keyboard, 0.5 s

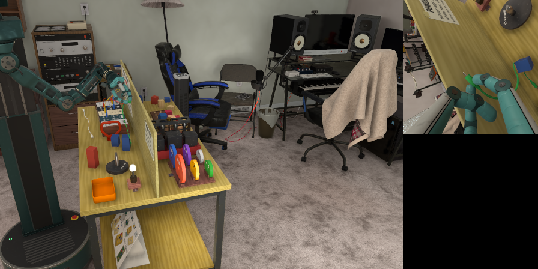R -380 653 1699, 59 73 -34, -36 62 70, 20, tips 0 29 103, 11 6 153, -11 7 153. Base. Camera 1792, 1 45 89, 100 -3 0

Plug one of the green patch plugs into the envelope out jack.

> a14 r85 w78 i3 q2 l4 x15
